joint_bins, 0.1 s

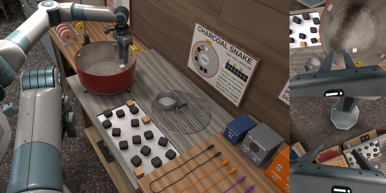R joints 113 26 -76 123 -59 98 -78, 380 -81 441, 0 0 -100, 0 100 0, 128. L joints 110 82 -111 86 93 -88 38, 491 659 239, 1 1 -100, -56 83 0, 40. Torso joints 677. Base. Camera 578 -453 1034, 3 72 -70, 100 -1 3

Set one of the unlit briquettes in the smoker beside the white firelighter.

128 128 128 128 128 128 128 255 128 125 128 139 129 129 139 113 128 128 128 128
